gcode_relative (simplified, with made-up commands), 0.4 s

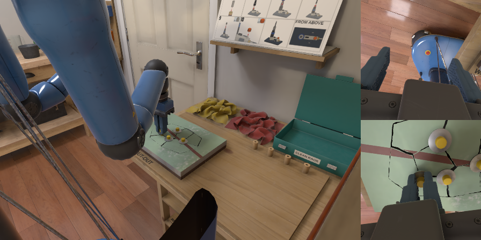R 433 -13 872, 0 0 -100, 4 -100 0, 12. L 400 260 912, 0 0 -100, 0 -100 0, 94. Base. Camera -60 -523 1318, 66 56 -50, 63 -78 -4

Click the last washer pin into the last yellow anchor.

T1 G91 G1 X0.5 Y-0.7 Z-14.9 A0.0 B0.0 C0.0 S0.3
